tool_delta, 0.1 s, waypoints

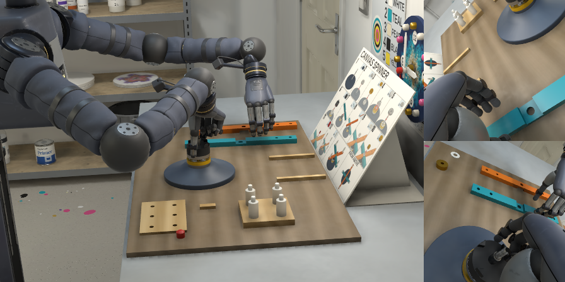R -60 627 1630, -13 99 3, 26 1 97, 47, tips 15 4 124, 15 89 126, 6 43 73, -10 40 64, -22 39 57. L 90 662 1836, 4 100 0, -2 0 100, 40, tips 15 -19 124, 21 -74 126, 4 -74 125, -12 -75 122, -27 -77 109. Base. Camera 1569, -2 35 94, 100 4 0

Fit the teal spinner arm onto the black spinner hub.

R500499500500500500501t500500500i500501500m500500501r500500502l500500502 L500500500500500500501t500500500i500499500m500500500r500500500l500500500 B500500500
